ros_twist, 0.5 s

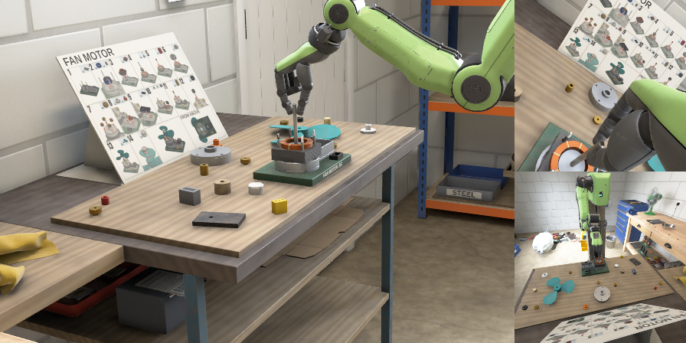R 592 -212 154, 0 0 -100, 98 -19 0, 1, tips 16 35 125, 16 57 126, 6 45 63, -10 43 55. Base. Camera 113 1265 491, 34 -89 -29, -94 -35 -4

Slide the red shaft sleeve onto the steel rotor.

twist: {linear: {x: 0.001, y: -0.001, z: -0.001}, angular: {x: 0.00, y: 0.00, z: 0.00}}
gripper: {position: 0.009}
thumb: {thumb_x: 0.000, thumb_y: -0.012, thumb_z: 0.000}
index: {index_x: -0.002, index_y: 0.012, index_z: 0.000}
middle: {middle_x: 0.000, middle_y: -0.004, middle_z: 0.014}
ring: {ring_x: 0.000, ring_y: -0.006, ring_z: 0.017}
cmd_vel: {linear: {x: 0.000, y: 0.000}, angular: {z: 0.000}}
